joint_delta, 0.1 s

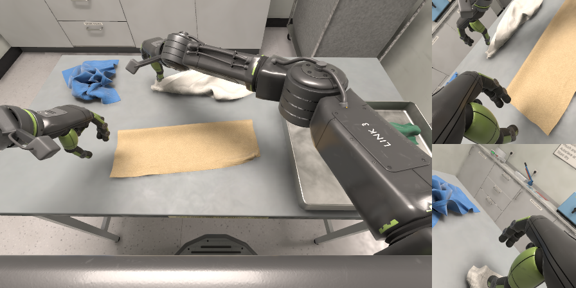R joints 79 -7 -91 52 43 -34 51, 639 197 894, 27 25 -93, 79 49 36, 55, tips 15 12 124, 24 82 126, 7 82 126, -10 40 66, -21 39 59. L joints 95 93 -100 141 66 -55 34, 346 283 915, 0 -1 -100, -93 36 0, 35, tips 15 -22 124, 24 -72 126, 7 -72 125, -10 -40 66, -21 -39 60. Torso joints 373. Base. Head 0 58. Camera 91 3 1327, 53 0 -85, 0 -100 0

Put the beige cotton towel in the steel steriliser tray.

R523515513536515469497499t500500500i500500500m500500500l499500500 L500500500500500500500499t500500500i500500500m500500500r500500500l501500499 B500500500
